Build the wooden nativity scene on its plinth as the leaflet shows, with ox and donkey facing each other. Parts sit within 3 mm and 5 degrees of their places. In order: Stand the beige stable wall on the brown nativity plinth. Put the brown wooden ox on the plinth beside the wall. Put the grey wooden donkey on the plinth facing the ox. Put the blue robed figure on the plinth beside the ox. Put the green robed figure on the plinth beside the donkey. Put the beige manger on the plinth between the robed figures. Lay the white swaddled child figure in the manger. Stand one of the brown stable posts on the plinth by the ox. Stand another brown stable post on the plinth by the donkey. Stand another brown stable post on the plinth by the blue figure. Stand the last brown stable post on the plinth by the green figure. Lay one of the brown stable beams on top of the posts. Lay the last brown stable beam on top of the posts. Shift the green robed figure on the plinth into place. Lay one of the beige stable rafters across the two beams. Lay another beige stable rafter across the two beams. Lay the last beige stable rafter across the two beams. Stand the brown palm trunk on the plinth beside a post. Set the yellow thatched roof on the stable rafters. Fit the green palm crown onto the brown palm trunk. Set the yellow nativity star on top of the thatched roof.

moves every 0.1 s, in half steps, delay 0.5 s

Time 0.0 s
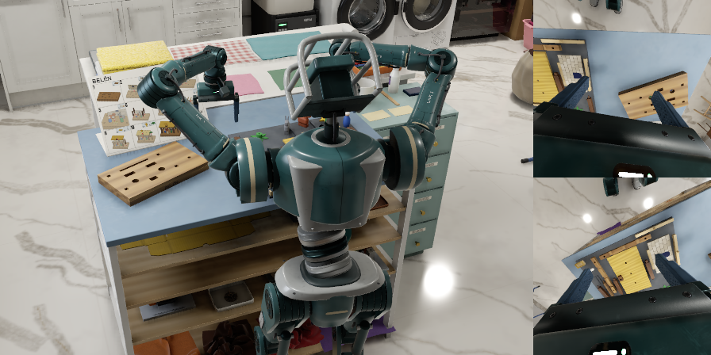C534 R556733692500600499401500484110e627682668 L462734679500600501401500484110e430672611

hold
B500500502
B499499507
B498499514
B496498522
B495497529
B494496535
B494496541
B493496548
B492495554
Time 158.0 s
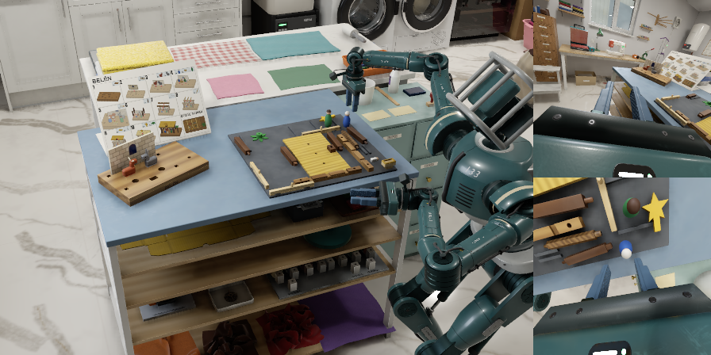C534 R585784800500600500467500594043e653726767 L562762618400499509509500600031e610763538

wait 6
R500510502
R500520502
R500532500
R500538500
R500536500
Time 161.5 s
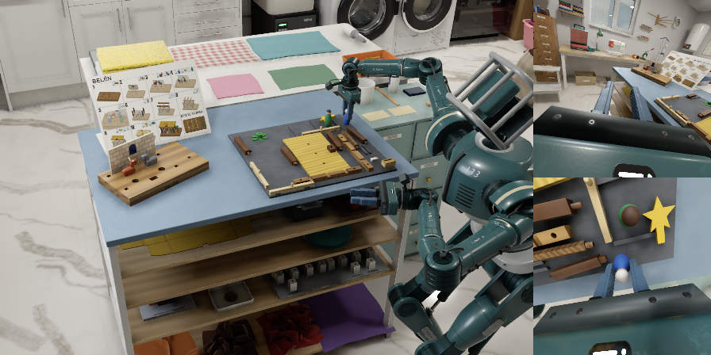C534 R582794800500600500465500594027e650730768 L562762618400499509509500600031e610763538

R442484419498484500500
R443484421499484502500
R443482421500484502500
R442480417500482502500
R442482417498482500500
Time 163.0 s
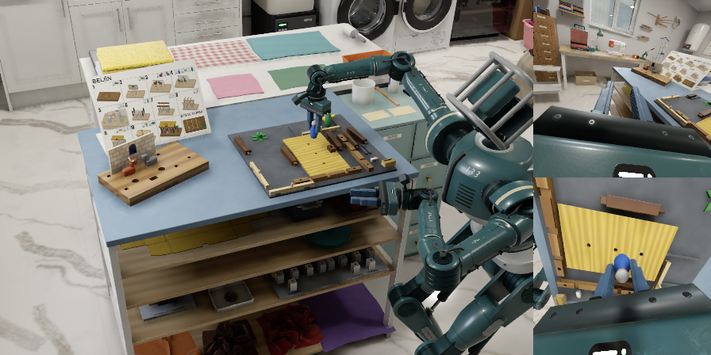C534 R544779745500600500431500572027e618718754 L562762618400500509509500600031e610763539

B509501500
B516502500
B524503500
B531504499
B537505499
B542506499
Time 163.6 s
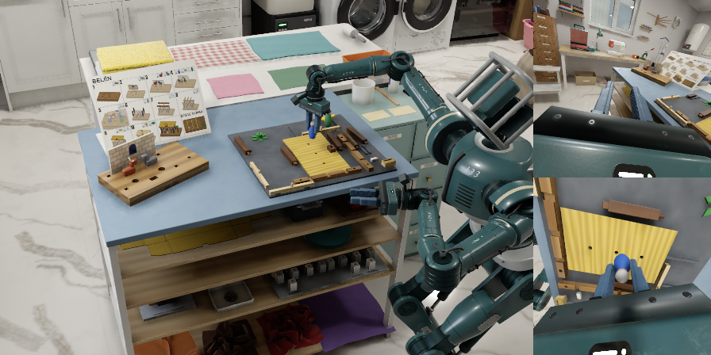C534 R543779745499600500431500572027e618718753 L561762618400499509509500600031e609763538

B547507500
B552507500
B556508499
B560508499
B564509499
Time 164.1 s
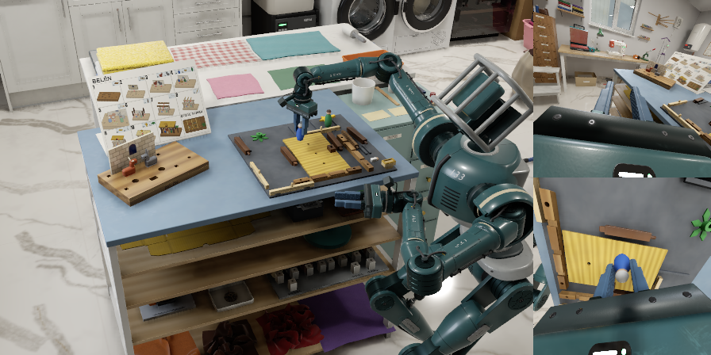C534 R530779741499600500431500573027e604718749 L548762614400499509509500600031e595763534

B567509499
B569509499
B570509499
B570510499
B571510499
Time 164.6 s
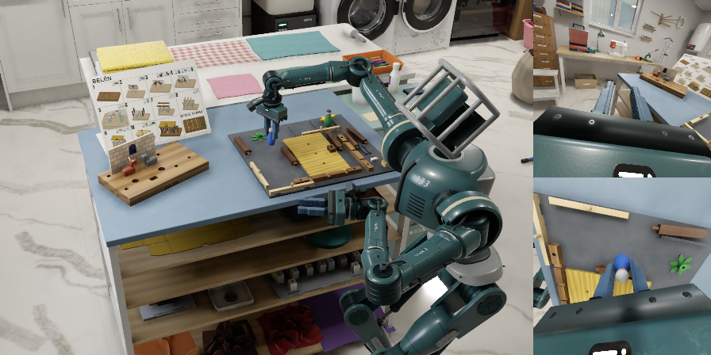C534 R498779731499600500431500573027e570718738 L516762604400499510510500600031e560763523

B570510499
B569509499
B567509499
B564509499
B561508499
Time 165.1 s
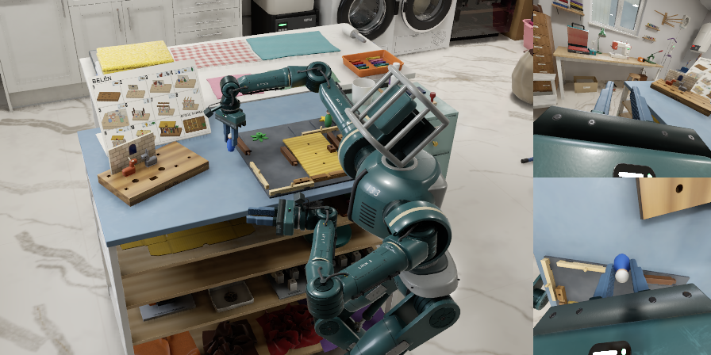C534 R465779721500600500432500573027e540718729 L483762594401500510510500599031e530763514

B557507499
B553507499
B548507499
B543506499
B537505500
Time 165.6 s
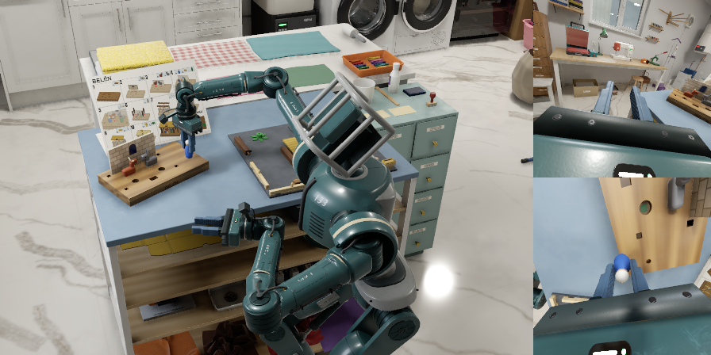C534 R429779710500600500432500573027e505718718 L446762583401500510510500599031e493763503

B531504500
B524503500
B518503499
B511502500
hold
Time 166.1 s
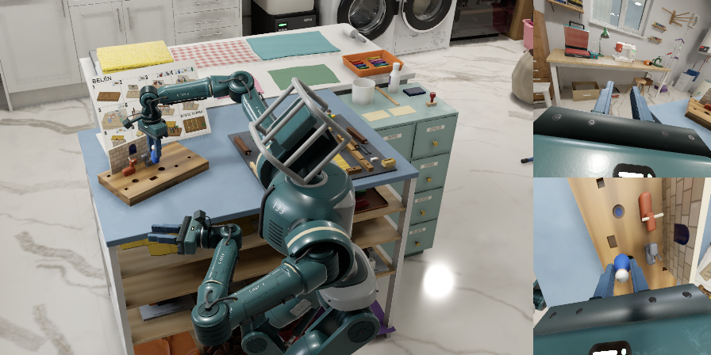C534 R403779702500600500432500574027e478718710 L419762575401500511511500599031e466763495

hold
hold
hold
hold
R499506494
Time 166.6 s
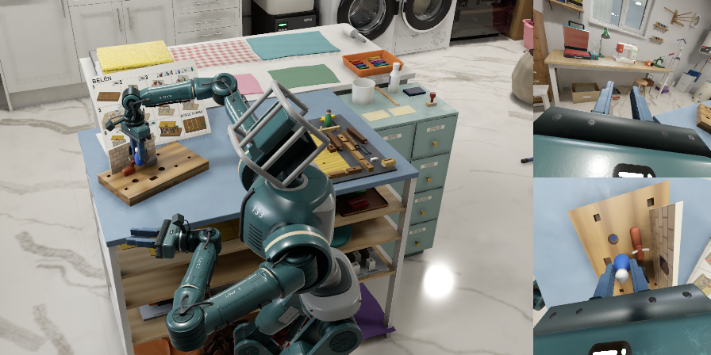C534 R390779699500600500432500574027e466718706 L407762571401500511511500599031e454763491

R495512487
R491520478
R489526472
R490528474500498500500
R493528479
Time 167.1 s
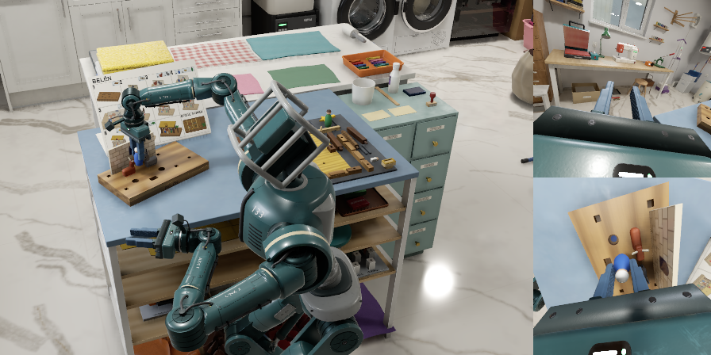C534 R391779699499600500432500574027e466718706 L407762572401499511511500599031e454763491

R495524487498500500500
R497520495
R500514500
R500508500
hold
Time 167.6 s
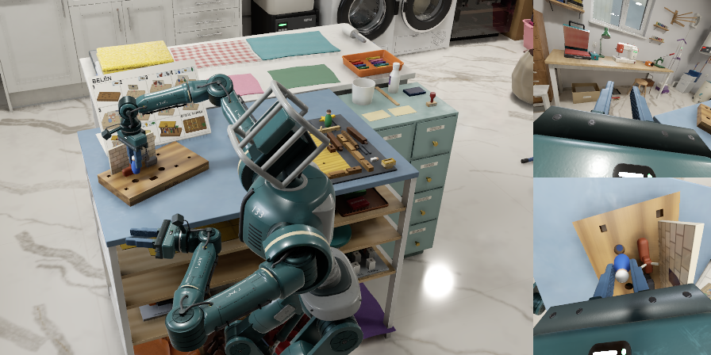C534 R389785693500600500432500573027e462718704 L407762572401499511511500599031e454763491

R500500500
hold
hold
hold
hold
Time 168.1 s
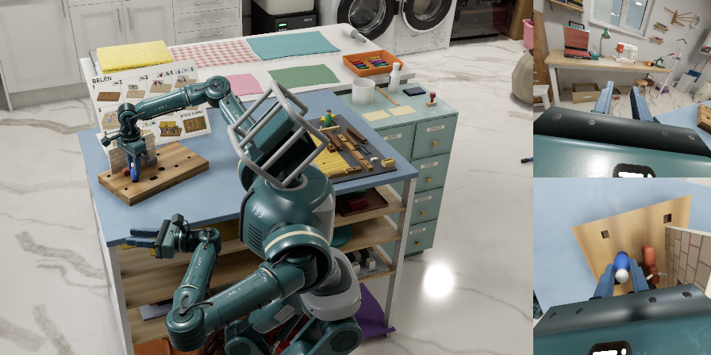C534 R388789691500600499432500573027e461719704 L407762572401499511511500599031e454763491

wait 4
R500502500501500498500
R498504499
R498504499
R498506500
R500508500
R500510500
R500512500
R500512500
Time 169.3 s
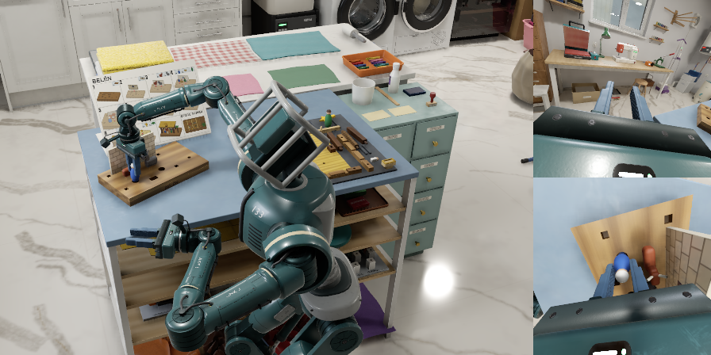C534 R388790691501600500432501573027e460719703 L407762572401500511511500599031e454763491

R500510500
R500510500
R500508500
R500506500
hold
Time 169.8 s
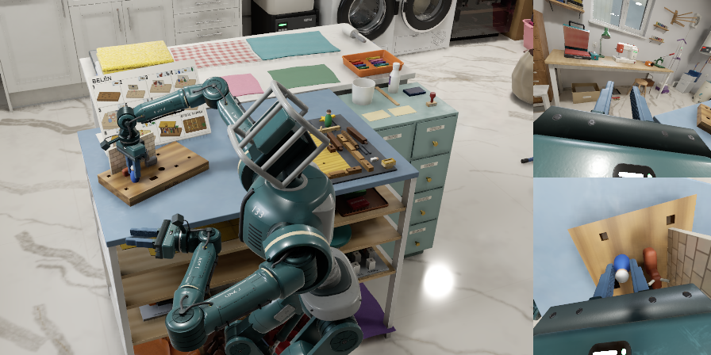C534 R388793691501600500432501573027e459720703 L407762572401499511511500599031e454763491

hold
R500500500
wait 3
R500500500500500500510
R500500500500500500509
hold
hold
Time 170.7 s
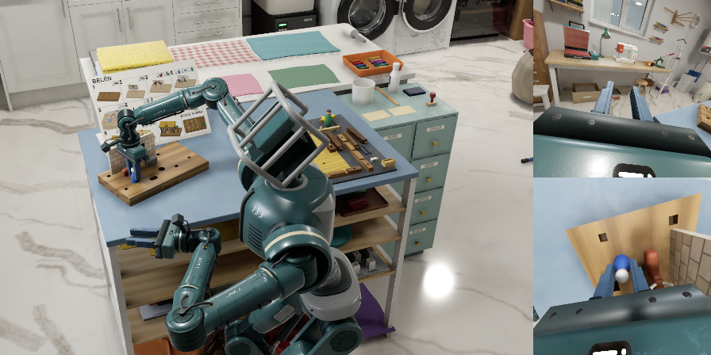C534 R388794691501600500432501573027e459721704 L407762572401499511511500599031e454763491

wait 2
R500494500
R500486500
R500472500
R502458500
R502452500
R502450501502500500507
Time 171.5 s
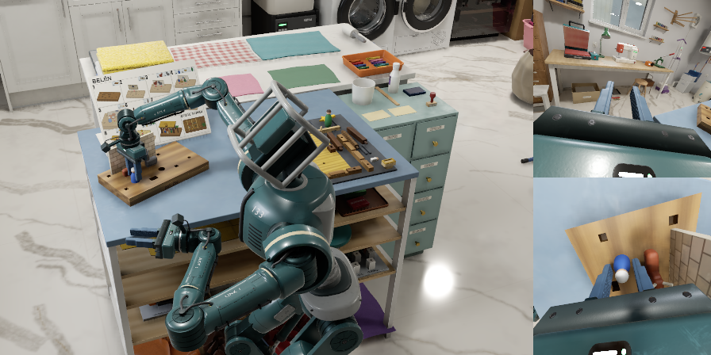C534 R388794691501600500432501573036e459721704 L407762572401499511511500599031e454763491

R509456510501508498500
R520464522500518500500
R539478544500534500500
R555488561500548500500
R566496571500556500500
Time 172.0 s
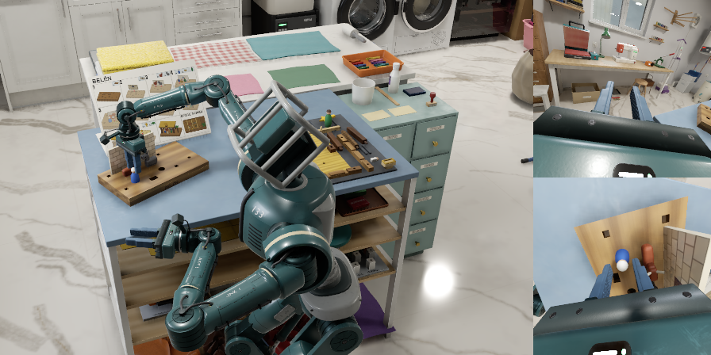C534 R388786691500600500432500573036e461718703 L407762572401499511511500599031e454763491

R571500576500560500500
R572500580500562500500
R572500580502562500500
R571502578502562500500
R573502577501562498500
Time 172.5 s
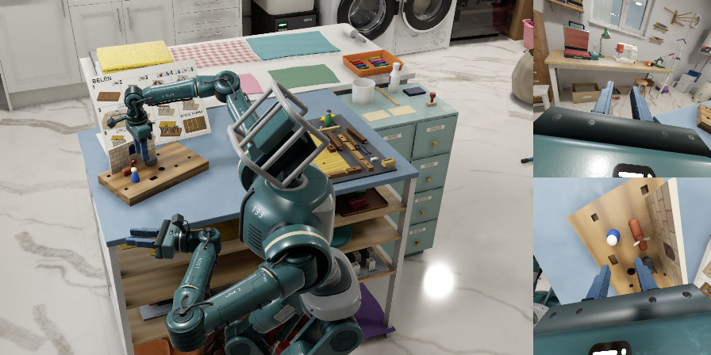C534 R396777700501600500452500587043e470717708 L407762572401499511511500599031e454763491

R574500579501562498500
R574500579502562500500
R574500579500562500500
R572498580500562500500
R571498578502560500500
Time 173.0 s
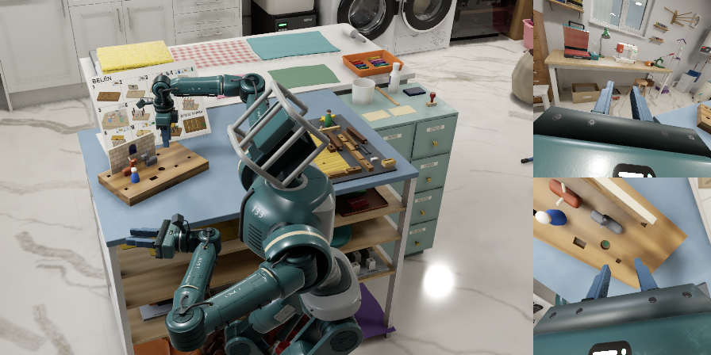C534 R415777721500600500507500600043e490723717 L407762572401499511511500599031e454763491

R571500576501560498500
R569500574500558498500
R563500569502552500500
R547500553502540500500
R530500532500526500500
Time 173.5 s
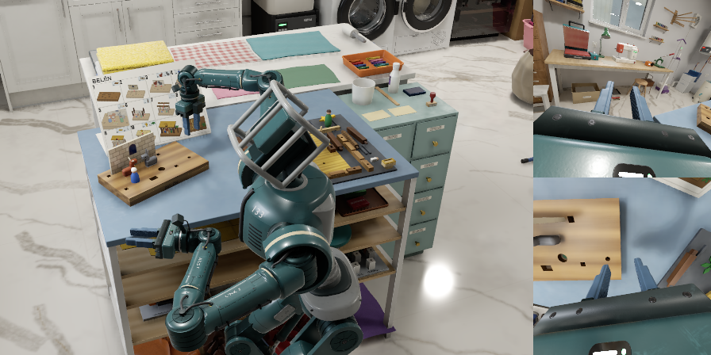C534 R435777743500600500562501579043e505720716 L407762572401499511511500599031e454763491

R514500515500514500500
hold
hold
hold
B498500500
